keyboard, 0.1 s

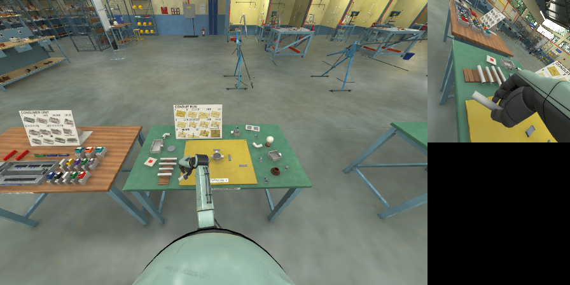R -179 805 530, -5 100 4, -72 -6 69, 14, tips 19 39 149, 31 71 150, 8 72 150, -13 52 68. Base. Head 0 45. Camera 891, 0 71 71, 100 0 0

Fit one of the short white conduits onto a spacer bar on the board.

> d26 f2 w3 q6 l1 x13
